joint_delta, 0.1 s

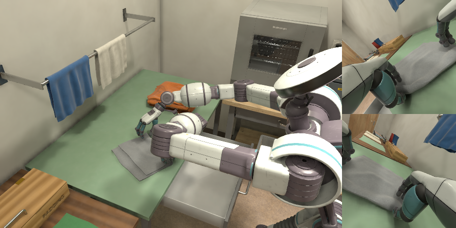R joints 86 45 -72 72 108 -42 -50, 865 -224 840, 12 18 -98, 53 82 21, 35, tips 21 30 153, 30 86 154, 6 85 155. L joints 110 0 -115 91 60 -108 150, 658 -103 837, 11 17 -98, -56 -80 -21, 35, tips 22 -30 153, 30 -86 154, 6 -85 154. Torso joints 468. Base. Camera 171 953 1938, 34 -75 -57, -91 -42 1

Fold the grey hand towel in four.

R500505501506499499503499t500500500i500501500m500500500 L501499502502501498501499t500499500i500501501m500500500 B500500500
